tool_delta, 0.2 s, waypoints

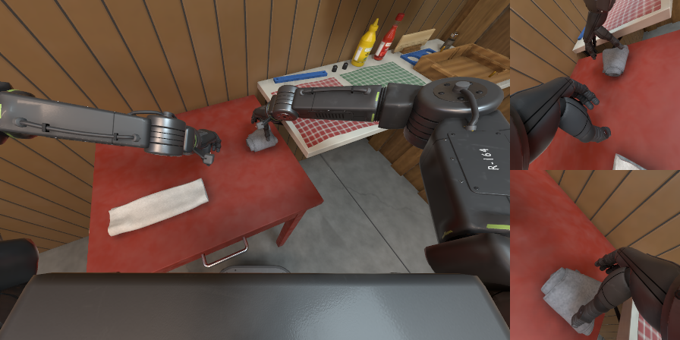R 20 472 474, -2 100 3, -50 -4 86, 81, tips 12 -10 103, 17 87 105, 3 88 106, -11 89 102, -23 85 88. L -125 432 326, 0 100 0, -32 0 -95, 41, tips 12 -13 105, 18 -66 105, 3 -66 105, -10 -66 102, -24 -68 91. Base. Head 0 57. Camera 1346, 0 84 54, 100 0 0

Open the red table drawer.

R500499533t500500500i500501500m500500500r500500500l499502499 L500500500500500500499t500500500i500500500m500500500r500499500l500500500 B500500500 E500500
